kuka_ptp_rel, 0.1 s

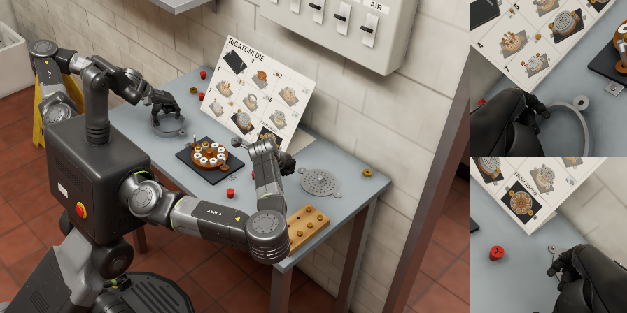R joints 131 72 -118 125 75 -58 45, 467 -269 87, 0 1 -100, 97 23 1, 36, tips 15 11 124, 15 82 125, 6 43 74, -10 40 66, -22 40 59. L joints 126 72 -119 135 60 -57 59, 432 233 46, 3 -1 -100, -97 25 -3, 40, tips 15 -9 125, 16 -84 126, 7 -44 74, -10 -40 66, -21 -39 59. Torso joints 186. Base. Camera -430 -1054 1245, 51 54 -67, 73 -68 0

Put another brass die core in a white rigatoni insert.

R: PTP_REL {A1 -0.21, A2 2.36, A3 0.50, A4 -2.26, A5 1.38, A6 -0.30, A7 -4.16}
R: GRIP(36.8)
L: GRIP(39.9)
